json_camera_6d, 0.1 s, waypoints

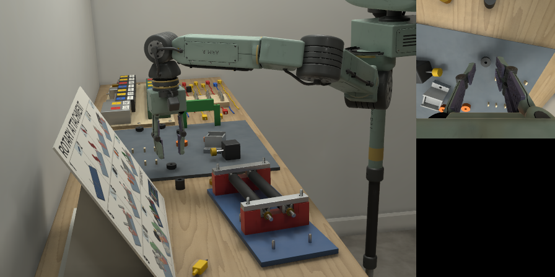R -92 23 1406, 5 96 28, -96 13 -26, 41. Base. Camera 483, -5 -96 -29
{"arm": {"position": [-0.092, 0.023, 1.406], "rotation": [0.281, 0.259, -0.924, -0.958, 0.128, -0.256], "gripper": 0.041}, "base": [0.000, 0.000, 0.000]}

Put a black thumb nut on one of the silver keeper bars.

{"arm": {"position": [-0.093, 0.044, 1.413], "rotation": [0.281, 0.260, -0.924, -0.958, 0.127, -0.255], "gripper": 0.041}, "base": [0.000, 0.000, 0.000]}
